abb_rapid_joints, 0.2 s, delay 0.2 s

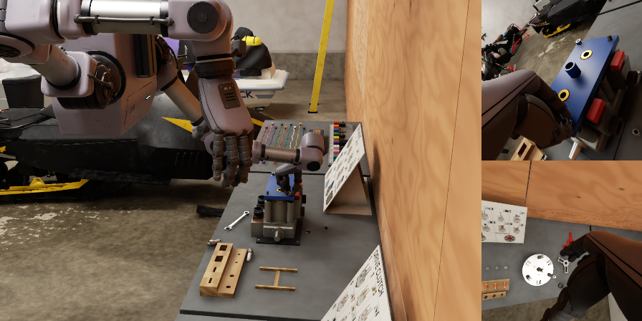R joints 1 118 97 -71 82 -137, 377 -456 1452, -40 23 -89, 71 -54 -46, 96, tips 15 -12 123, 26 105 124, 5 106 125, -16 106 122, -40 102 103. L joints 28 15 52 -12 -107 134, 432 497 992, 0 0 -100, 82 -57 0, 6, tips 15 -33 124, 21 -56 126, 5 -53 125, -11 -40 60, -27 -37 55. Torso joints 698. Base. Camera 559 -1317 1753, -15 93 -33, 99 16 -2
T_ROB_R: MoveAbsJ [0.7,118.3,97.2,-70.5,82.0,-137.4], vmax, fine, tool0;
T_ROB_R: g_MoveTo 96.0;
T_ROB_R: Set_thumb [15.1,-12.1,123.1];
T_ROB_R: Set_index [25.9,105.4,124.4];
T_ROB_R: Set_middle [5.0,106.3,125.3];
T_ROB_R: Set_ring [-16.1,106.2,121.7];
T_ROB_R: Set_little [-39.7,102.0,103.2];
T_ROB_L: MoveAbsJ [27.6,15.2,51.8,-12.3,-107.3,134.2], vmax, fine, tool0;
T_ROB_L: g_MoveTo 5.9;
T_ROB_L: Set_thumb [14.5,-33.3,124.1];
T_ROB_L: Set_index [21.2,-55.7,126.3];
T_ROB_L: Set_middle [5.0,-52.8,124.5];
T_ROB_L: Set_ring [-11.4,-39.9,60.3];
T_ROB_L: Set_little [-27.1,-37.4,54.7];
Set_torso [697.6];
Set_base [0.0,0.0,0.0];

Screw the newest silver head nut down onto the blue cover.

T_ROB_R: Set_thumb [15.0,-12.0,123.1];
T_ROB_L: MoveAbsJ [8.2,15.9,78.0,-21.3,-86.9,91.8], vmax, fine, tool0;
T_ROB_L: g_MoveTo 0.0;
T_ROB_L: Set_thumb [15.8,-47.3,120.1];
T_ROB_L: Set_index [20.1,-44.5,122.2];
T_ROB_L: Set_middle [5.0,-48.5,122.4];
T_ROB_L: Set_ring [-11.5,-41.7,56.3];
T_ROB_L: Set_little [-27.1,-38.6,52.1];
Set_base [0.0,0.1,0.0];
